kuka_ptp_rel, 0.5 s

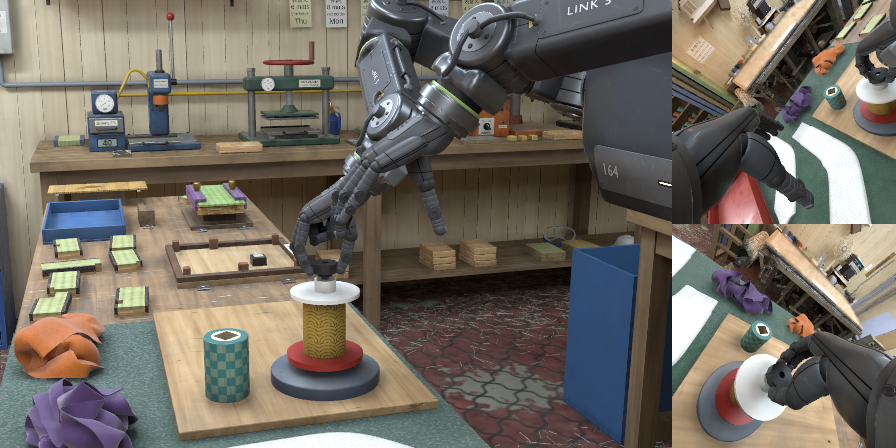R joints 109 25 -120 109 63 -74 112, 533 -87 165, -1 1 -100, 93 -36 -1, 25, tips 12 21 104, 20 60 105, 5 58 105, -8 34 48, -18 34 44. L joints 125 45 -122 113 81 -50 52, 534 135 267, 0 0 -100, -94 34 0, 81, tips 13 10 103, 18 -89 104, 3 -90 105, -11 -90 102, -24 -88 86. Torso joints 720. Base. Camera 852 909 459, -31 -92 -22, -95 32 0

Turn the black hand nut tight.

R: PTP_REL {A1 6.54, A2 0.64, A3 -7.93, A4 3.69, A5 -1.65, A6 13.12, A7 -5.94}
R: GRIP(28.1)
R: SET_thumb({thumb_x -3.2, thumb_y -14.0, thumb_z 3.0})
R: SET_index({index_x 0.8, index_y 8.7, index_z 1.6})
R: SET_middle({middle_x -0.1, middle_y 7.1, middle_z 2.0})
R: SET_little({little_x -0.2, little_y -1.3, little_z -0.1})
L: PTP_REL {A1 0.11, A2 -0.08, A3 0.07, A4 0.00, A5 0.13, A6 -0.12, A7 0.01}
SET_torso({t1 -0.9})
